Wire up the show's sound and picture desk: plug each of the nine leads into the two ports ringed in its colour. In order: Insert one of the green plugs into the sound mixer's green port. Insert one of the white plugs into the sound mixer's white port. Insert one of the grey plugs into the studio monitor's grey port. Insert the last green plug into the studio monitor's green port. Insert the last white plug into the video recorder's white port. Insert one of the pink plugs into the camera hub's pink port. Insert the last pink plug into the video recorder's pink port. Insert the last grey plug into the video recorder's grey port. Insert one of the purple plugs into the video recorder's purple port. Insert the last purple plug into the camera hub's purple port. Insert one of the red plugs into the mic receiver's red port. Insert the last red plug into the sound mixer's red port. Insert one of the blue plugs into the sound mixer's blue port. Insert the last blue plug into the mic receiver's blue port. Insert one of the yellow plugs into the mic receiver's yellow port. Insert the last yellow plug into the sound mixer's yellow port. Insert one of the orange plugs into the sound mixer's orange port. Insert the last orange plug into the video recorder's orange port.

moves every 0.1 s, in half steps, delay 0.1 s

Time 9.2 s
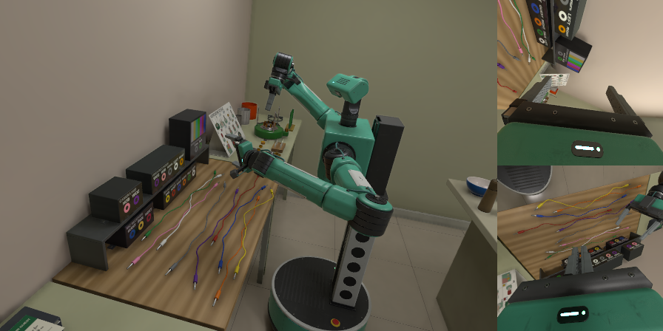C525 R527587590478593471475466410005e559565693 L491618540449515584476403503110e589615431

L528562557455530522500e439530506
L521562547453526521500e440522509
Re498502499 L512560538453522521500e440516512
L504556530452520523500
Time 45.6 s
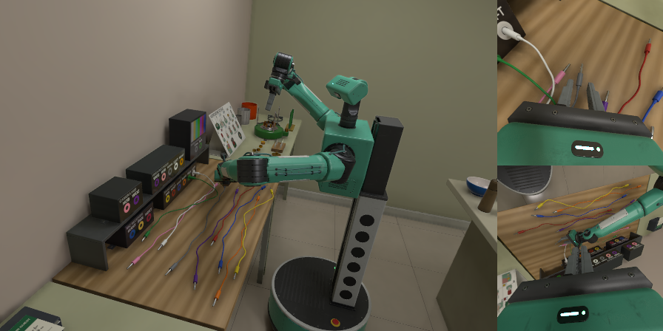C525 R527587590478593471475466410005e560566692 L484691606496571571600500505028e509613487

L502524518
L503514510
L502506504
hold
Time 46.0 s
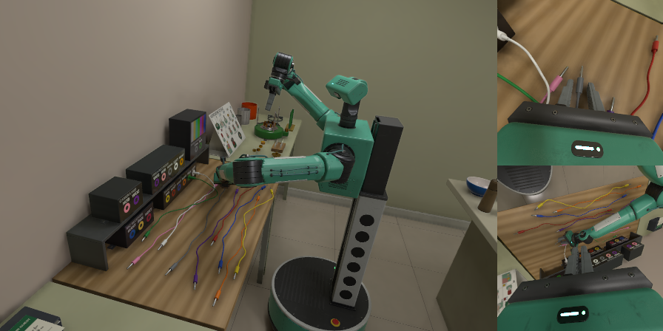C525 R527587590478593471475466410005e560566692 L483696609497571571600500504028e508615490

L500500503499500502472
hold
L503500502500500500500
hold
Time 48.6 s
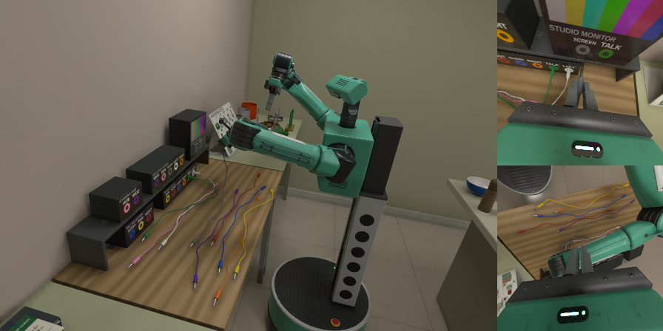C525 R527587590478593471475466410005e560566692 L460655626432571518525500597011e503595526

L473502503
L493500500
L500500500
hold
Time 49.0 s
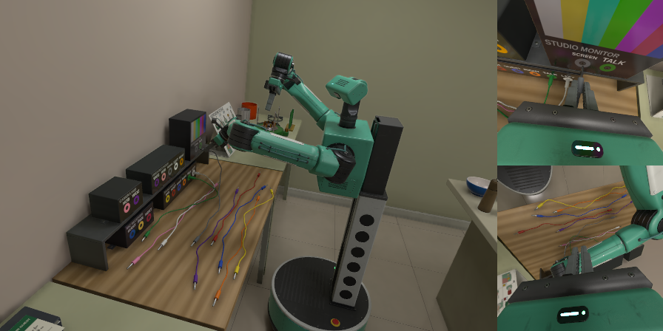C525 R528587590478593471475466410005e560566692 L455655627432571518526500597011e502597527

hold
hold
L497498500
L494498501
L492500501
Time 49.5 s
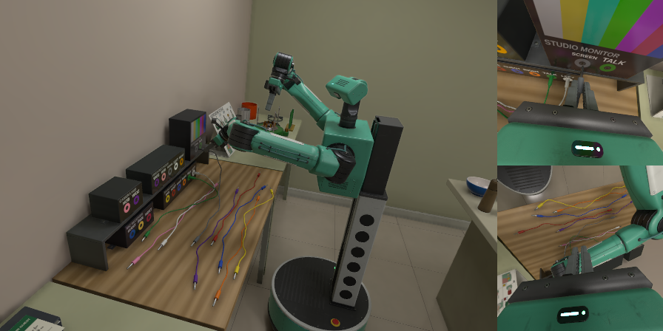C525 R527587590478593471475466410005e560566692 L454656628432571518526500597011e502597527

L490498503
L490498503
L490496503
hold
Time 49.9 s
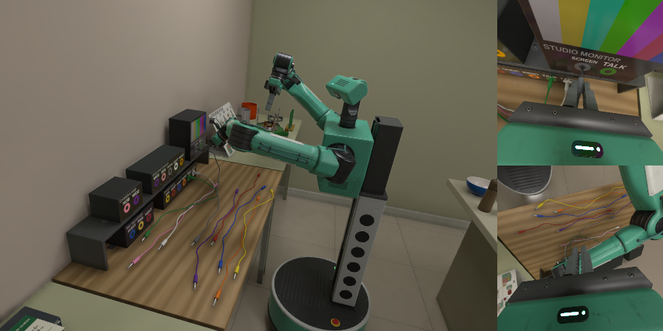C525 R527587590478593471475466410005e560566692 L452656628432571518526500597011e502598528

hold
hold
L493498503
L485498504499500502500
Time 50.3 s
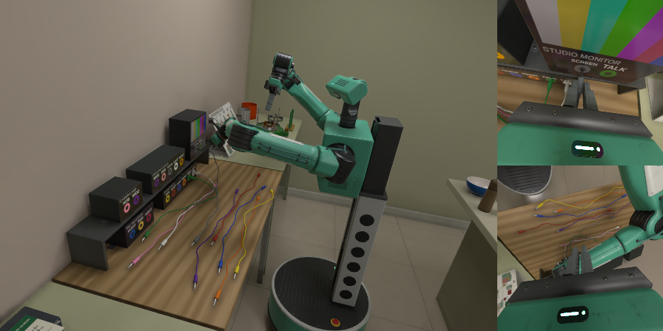C525 R527587590478593471475466410005e560566692 L451656628432571518526500597011e502598528

L479498505500498503500
L475496507
L470496508502500504500
L467496509
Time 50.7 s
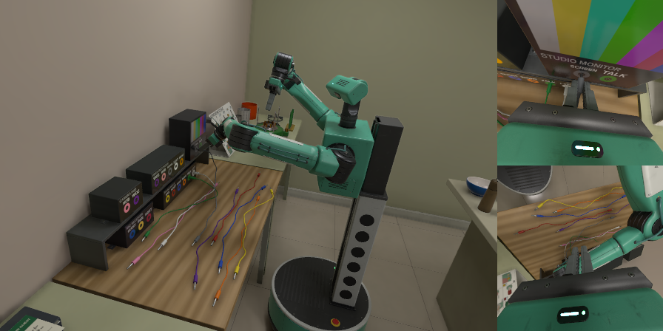C525 R528587590478593471475466410005e560566692 L447656629432571517525500597011e502599530

L475496507
L479496505501500506500
hold
L479496505
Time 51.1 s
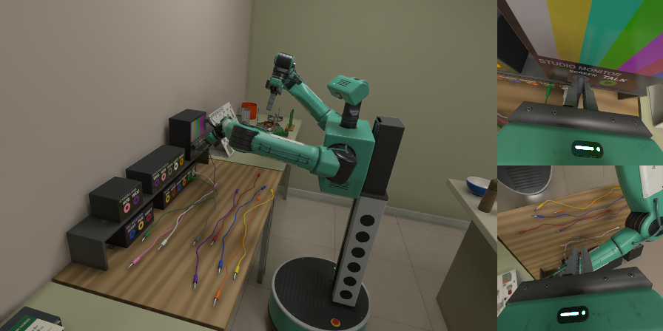C525 R528587590478593471475466410005e560566692 L446656630432571517525500597011e502599531

L482496504
L494496501502500504500
L507498497500500503500
L508498499
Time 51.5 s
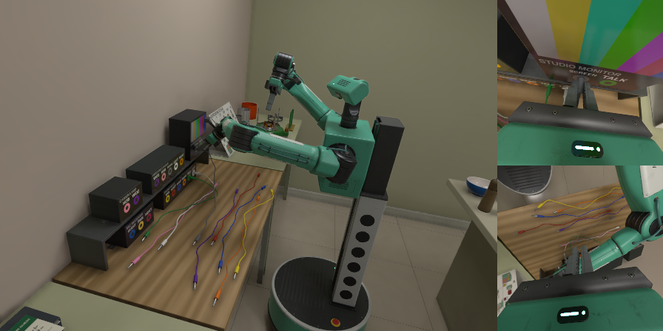C525 R527587590478593471475466410005e560566692 L446656630432571517525500597011e501599530

hold
L508496499
hold
L503496500
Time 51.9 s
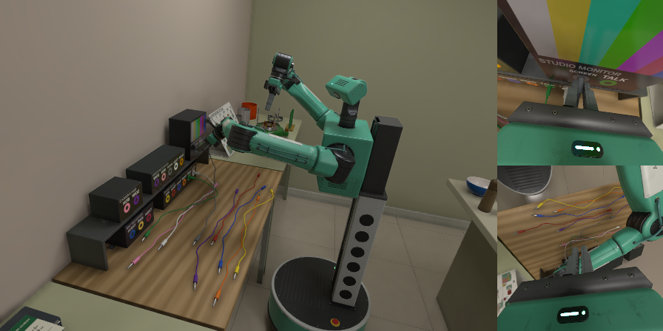C525 R527587590478593471475466410005e560566692 L446656630431570518525501597011e501599530

hold
hold
hold
L503498500
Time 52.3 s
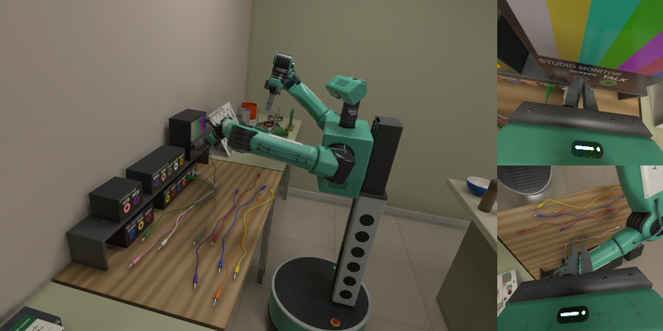C525 R527587590478593471475466410005e560566692 L446656630431570518525501597011e502599530

hold
hold
hold
L503498500500500500517
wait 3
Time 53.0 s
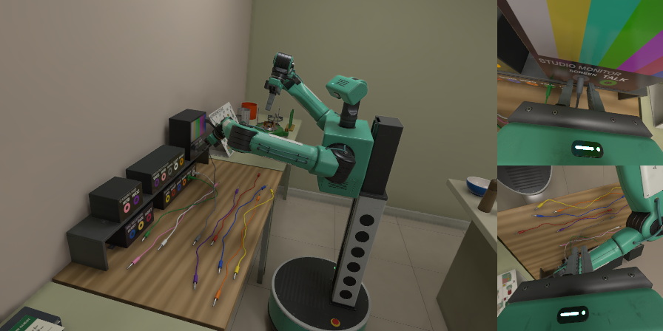C525 R528587590478593471475466410005e560566692 L446656629431570518525501597028e502599530

hold
L512494496
L529486494
L559480486
L591478476500500500480
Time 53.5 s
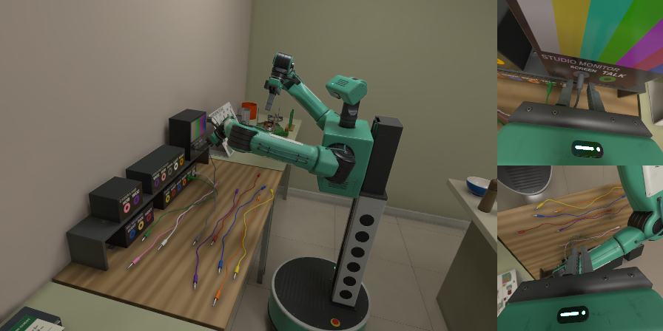C525 R527587590478593471475466410005e560566692 L452654628431570518525501597028e502598528

L602486457e508478457
L593496434e511482439
L560506408e514492414
L518510388e519506391
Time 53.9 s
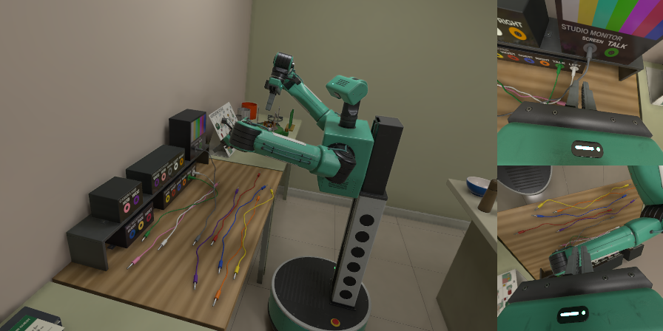C525 R528587590478593471475466410005e560566692 L470653615431570518525500597007e504594515

L489512377e526516381
L476510375e534520379
L473510376e543522381
L472510377e549524385
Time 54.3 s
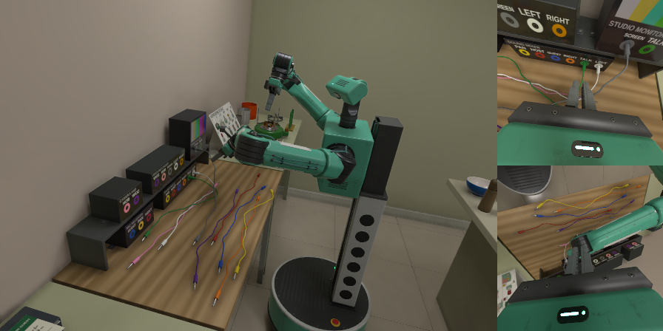C525 R527587590478593471475466410005e560566692 L465656589431570518525500597007e511597489

L473510378e556528390
L473510378e562530395
L473510378e568532401
L472510380e571530410
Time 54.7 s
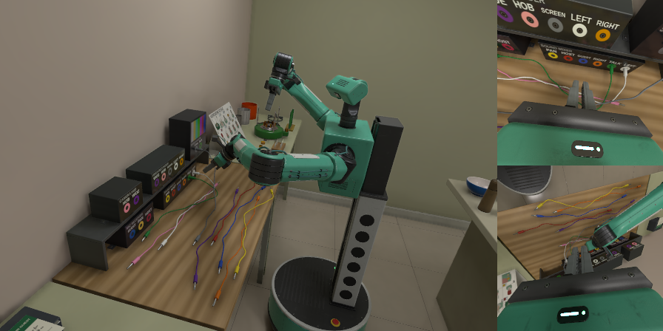C525 R527587590478593471475466410005e560566692 L459658564431570518525500597007e525603466

L472508380e572532419
L472508380e574532427
L472508380e572532436
L472510380e571530445
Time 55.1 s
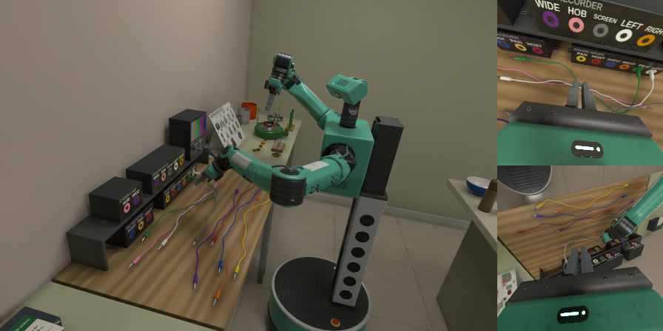C525 R527587590478593471475466410005e560566692 L453661538431570518525500597007e541610450

L473510378e568528453
L473510378
L472510380
L468514382
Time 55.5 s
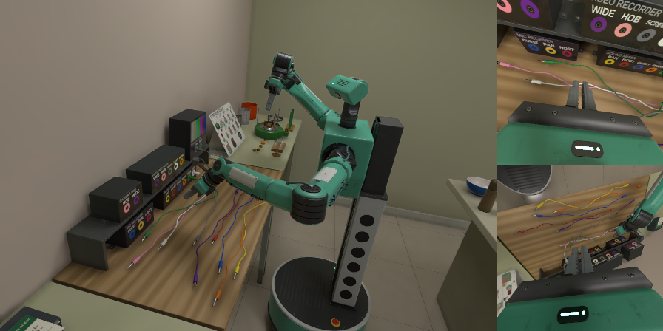C525 R527587590478593471475466410005e560566692 L447663512431571518525500597007e554616441

L458530397
L445554419
L436572452
L434582485e433490536
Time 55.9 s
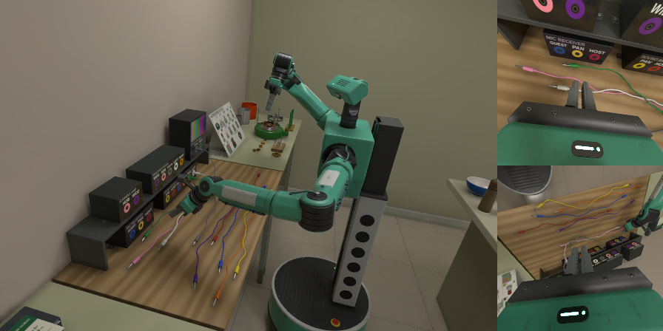C525 R527587590478593471475466410005e560566692 L436674495432571518525500597007e554618441

L442574506e431490539
L456556513e439492538
L474536513e460502526
L489516509e477502515
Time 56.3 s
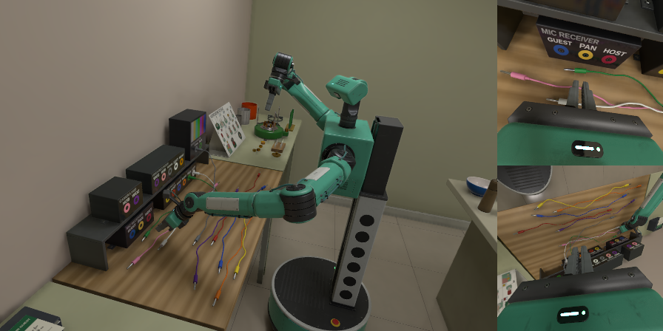C525 R527587590478593471475466410005e560566692 L426687496431571518525500597007e543617448

L498506503
hold
hold
hold
hold
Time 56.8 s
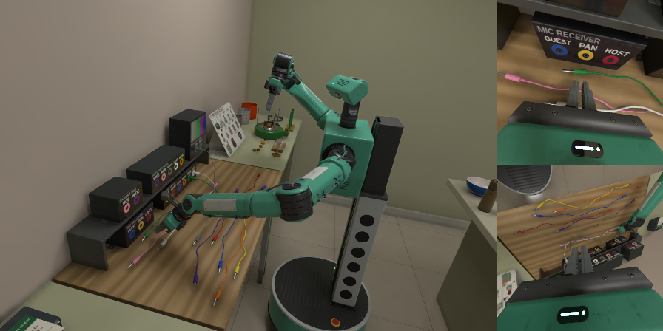C525 R527587590478593471475466410005e560566692 L425688496431571518525500597007e542617449

L502496504
hold
L502496504
L503496502
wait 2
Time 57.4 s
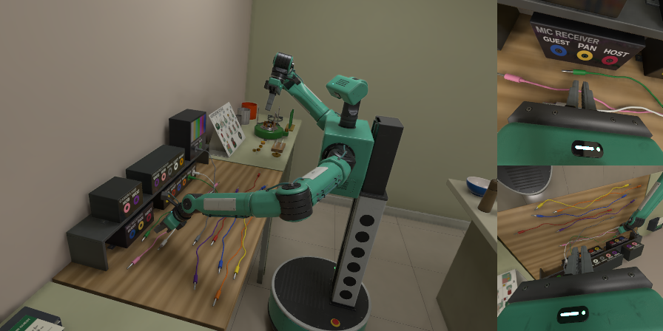C525 R527587590478593471475466410005e560566692 L425688496431571518525500597007e542617449

L495498504
L485500507
L473500510
L465502512
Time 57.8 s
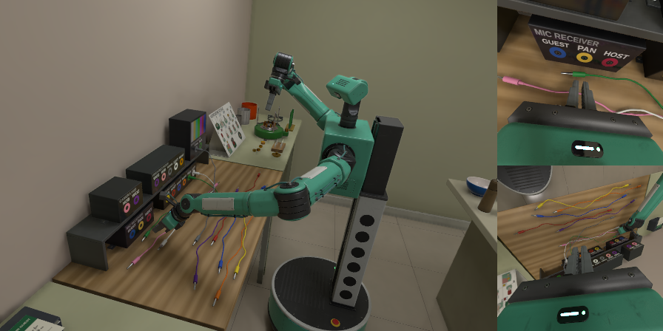C525 R527587590478593471475466410005e560566692 L422688497431571518525500597007e539617451

L462502512
L464504513
L469510512
L479520509
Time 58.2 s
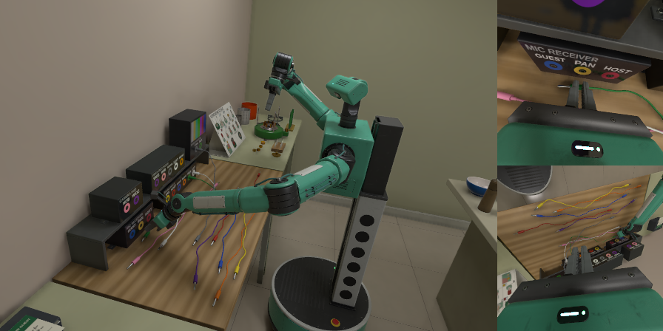C525 R527587590478593471475466410005e560566692 L413690500431571518525500597007e532617457

L498522503
L517518497e500502500
L533512491e514500488
L542510488e524498480
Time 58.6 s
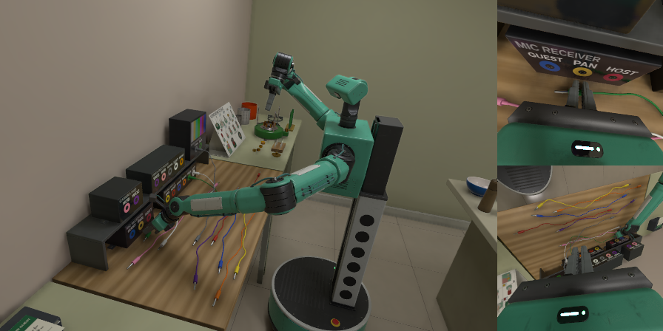C525 R528587590478593471475466410005e560566692 L415693500431570518525500597007e532618456

L537498489500500497500
L529488491
L517482497
L508478503500498500521
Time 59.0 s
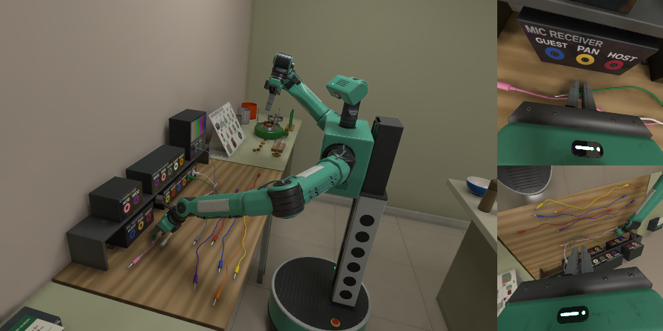C525 R527587590478593471475466409005e560566692 L420692498431570518525500597007e537617452

L504476505500484500500
L505474506498468499500
L506478509500454500500
L504486508500444500500
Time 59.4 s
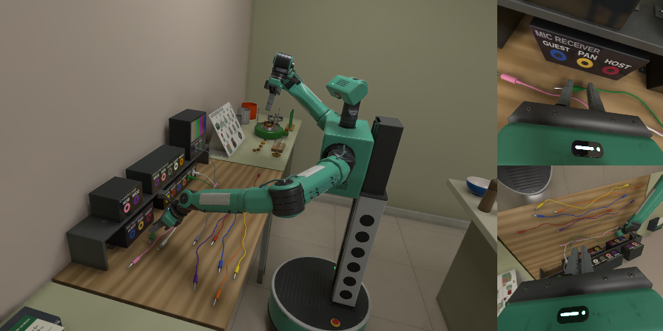C525 R527587590478593471475466410005e560566692 L420687499429571504506500600028e536617453

L506494509500438500500e455496539
L507494510500436500500
L509494511500438500500
L512498514500438500500
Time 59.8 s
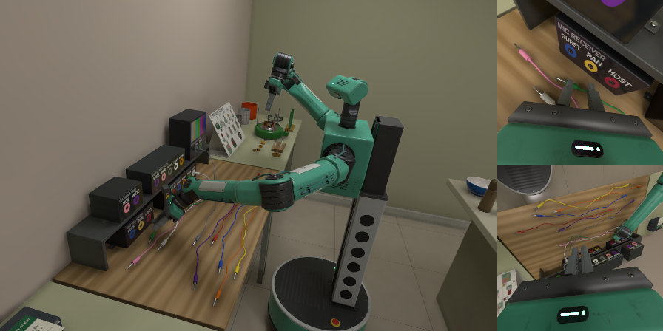C525 R527587590478593471475466410005e560566692 L421687500435571473462500592028e527616461

L514500512500438500500
L514500512500438500500e443502570
L514500512500442500500e449500569
L512498514500450500500
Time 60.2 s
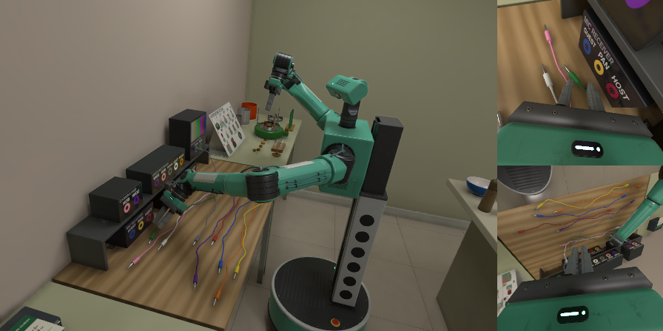C525 R527587590478593471475466410005e560566692 L424687503452571448426499568028e517616474

L512498511500460500500
L510498507500472500500
L508498503500484500500
L505498503500492500500
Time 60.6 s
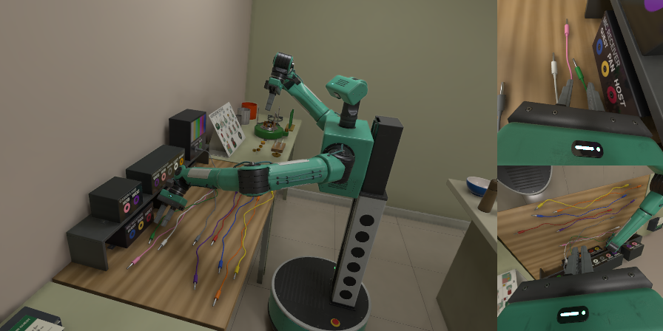C525 R527587590478593471475466410005e560566692 L425687504464571439413499550028e512618481

hold
hold
L502496501
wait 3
L495500489500508500509
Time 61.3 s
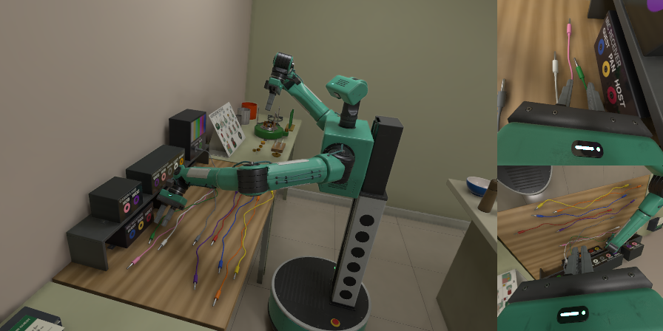C525 R527587590478593471475466410005e560566692 L425687504465571438413499549028e512618482

L487504476498516499500
L479512463500526500500
L476516458500530500500
L482520463500522500500
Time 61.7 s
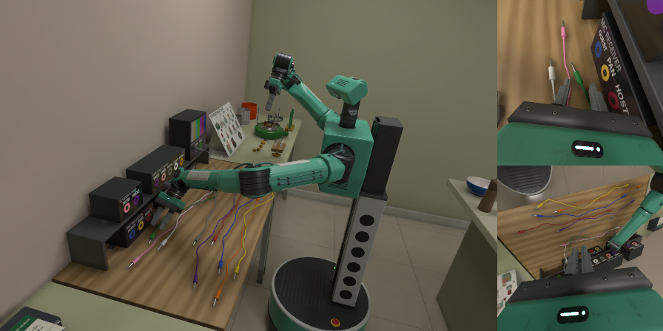C525 R527587590478593471475466410005e560566692 L421690499458571444420500560037e515619476

L491518474
L498512486
L501504496
L497500505
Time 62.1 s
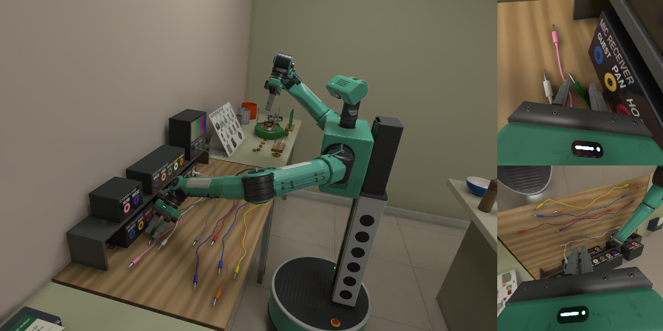C525 R527587590478593471475466410005e560566692 L419693494454571447424500565037e517620474

L493500510
L491500513
L493500510
L497502505
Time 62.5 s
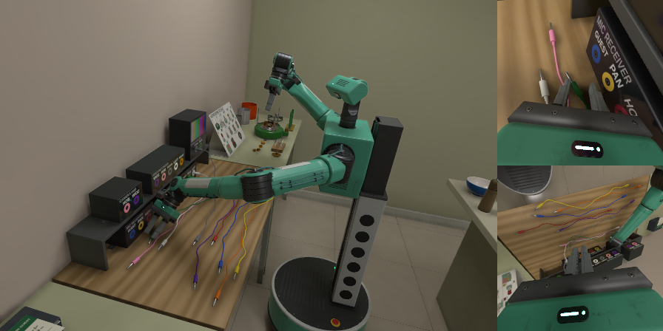C525 R527587590478593471475466410005e560566692 L417694495454571446424500565037e515621477

L500508503
Le496500509
L500508503500502500500
L499504502502502501463
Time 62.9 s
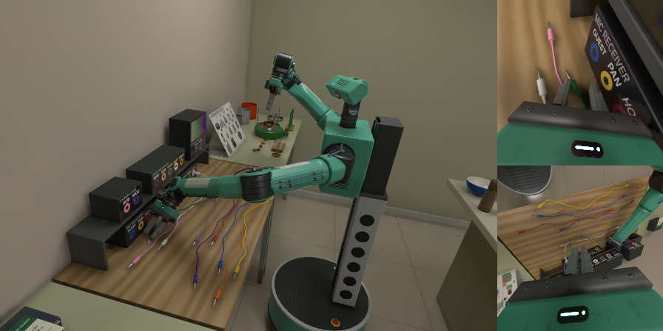C525 R528587590478593471475466410005e560566692 L417695496454571446424500565037e514621477

hold
hold
L502498501500500500500
hold
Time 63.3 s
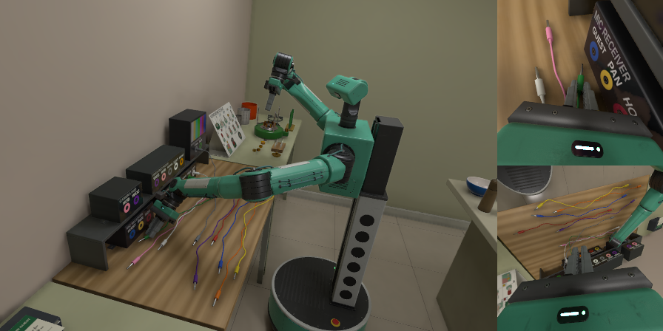C525 R527587590478593471475466410005e560566692 L417695496453571447425500566012e514621477

hold
hold
hold
L513488502
L528474502500502500500
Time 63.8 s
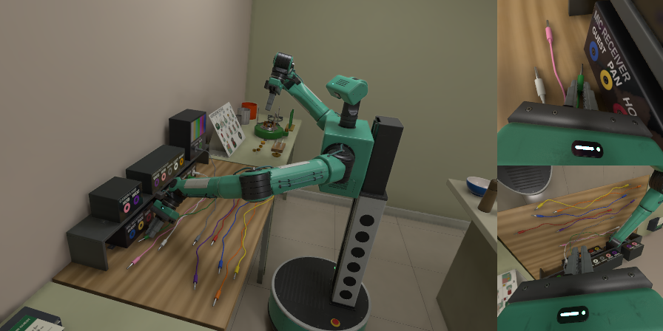C525 R527587590478593471475466410005e560566692 L417695496454571447425500566012e515620477

L551444504500506500500
L573420508500510500500
L586406510499516502500
L588408514500520500500e565466433
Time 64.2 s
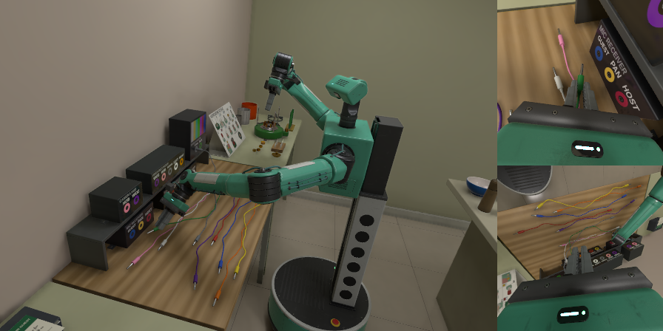C525 R528587590478593471475466410005e560566692 L431681497449570450430499571012e525615464

L586414531500522500500
L581422555498522499500
L569440583498524499500
L555460605498524499500
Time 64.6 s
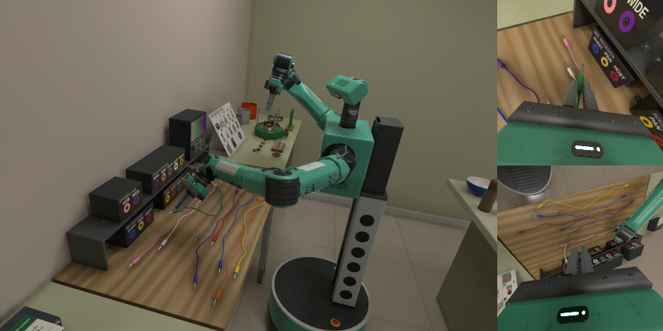C525 R528587590478593471475466410005e560566692 L447666508442571459443500582012e533610456

L545474620500524500500e466476537
L539482625500524500500
L538486627500524500500
L538488627500522500500
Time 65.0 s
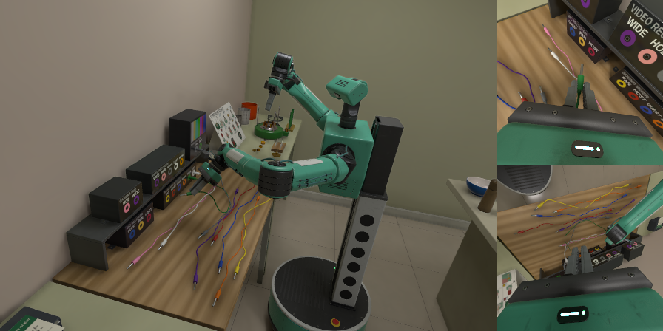C525 R527587590478593471475466410005e560566692 L455662533436570470457500590012e525606465

L536486626500522500500e449478569
L536486626500524500500e451478573
L536486626500524500500e453480577
L538488627501524498500e455482584
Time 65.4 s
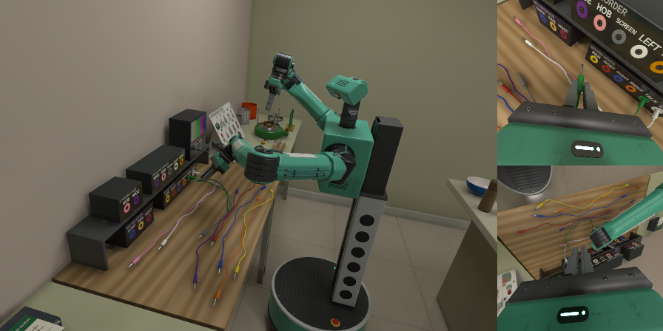C525 R527587590478593471475466410005e560566692 L462659559432570481473500596012e515602480

L538486627500524500500e458482588
L536486626500524500500e461488593
L536486626500524500500e466488593
L538486627500524500500e471488597
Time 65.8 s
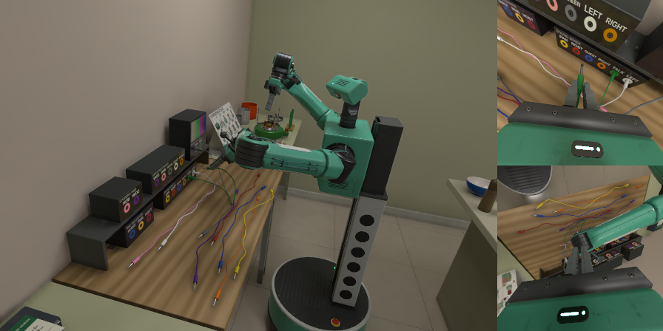C525 R527587590478593471475466410005e560566692 L469657585430571492490501599012e507598499

L538484627502524501500e476488596
L539486625500524500500e481492597
L537486624500524500500e485496597
L531488625500524500500e490500598
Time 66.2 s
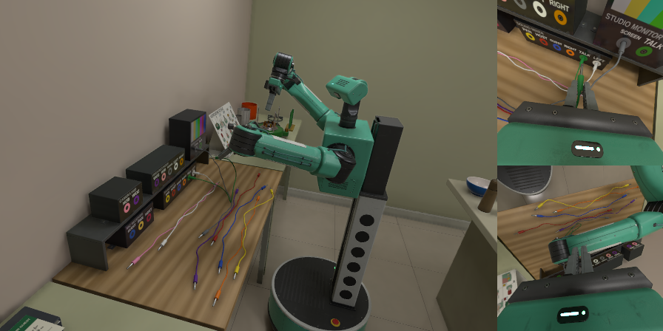C525 R527587590478593471475466410005e560566692 L477654612429571504507501600012e503596520

L510492625503522500500e494504591
L483496618503522500500e497510581
L450502592502520501500e497518557
L424506562500514500500e496522534
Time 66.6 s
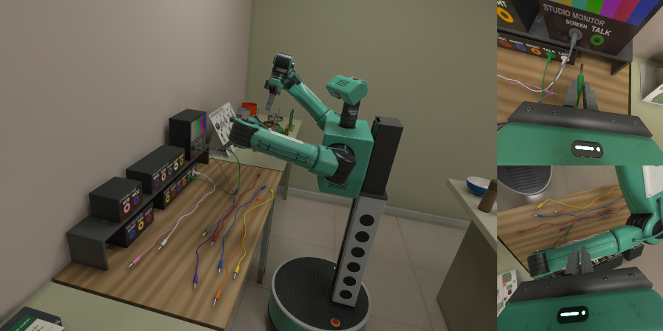C525 R528587591478593471475466410005e560566692 L474654636431571515522500598012e502597537

L422508533502508501500
L440506516
L465504505
L483500500
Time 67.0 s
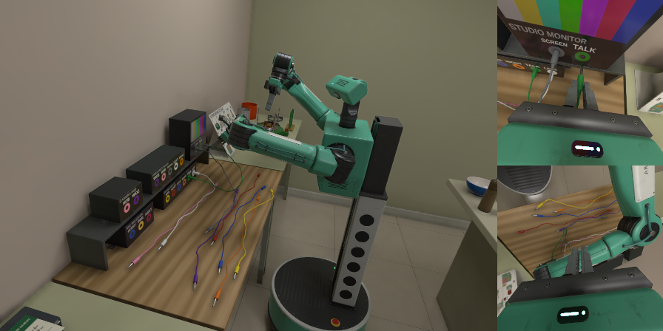C525 R527587590478593471475466410005e560566692 L461656641432571518525500597012e502600540

hold
L498498499
hold
hold
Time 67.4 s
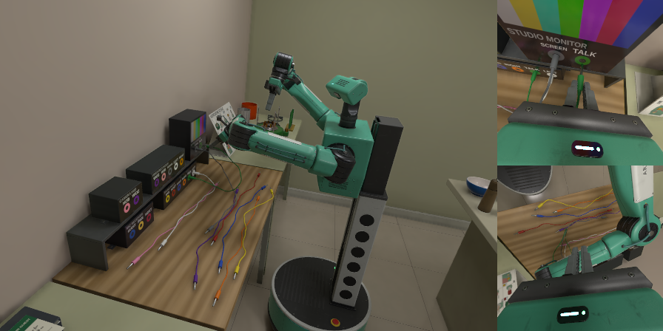C525 R528587590478593471475466410005e560566692 L460656641431570518525500597012e502601540

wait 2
L502498497
hold
L502500497
hold
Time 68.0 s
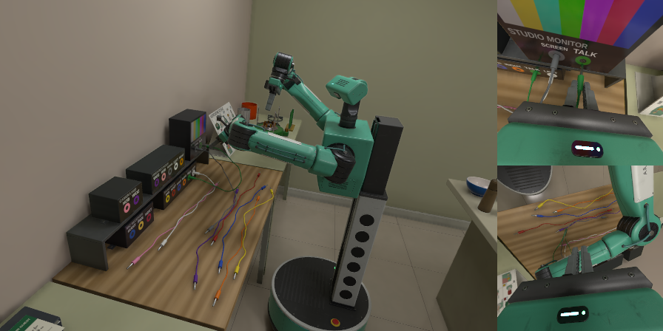C525 R527587590478593471475466410005e560566692 L460656641431570518525500597012e502601539

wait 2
L500496500
L496496502
L492498504
L490498503
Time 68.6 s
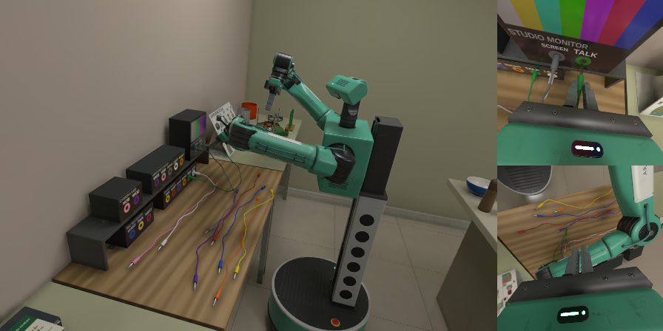C525 R528587590478593471475466410005e560566692 L459656641431570518525500597012e501601540

L490498503
L492498501
L494498501
hold
